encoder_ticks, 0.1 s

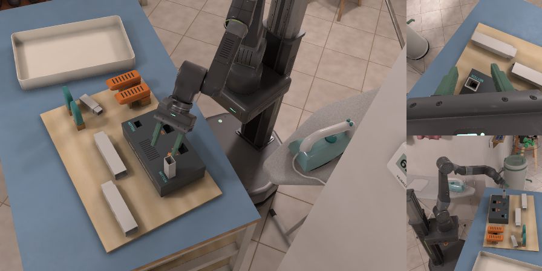R joints -25 25 84 -9 32 13, 645 180 244, 61 19 -77, 30 -95 1, 58. Torso joints 422. Base. Camera 1113 742 1278, -45 -40 -80, -72 69 6
1764,2334,3005,1941,2408,2201,58,422,0,0,2048

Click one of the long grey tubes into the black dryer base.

1816,2386,2871,2095,2542,1962,58,422,0,0,2048
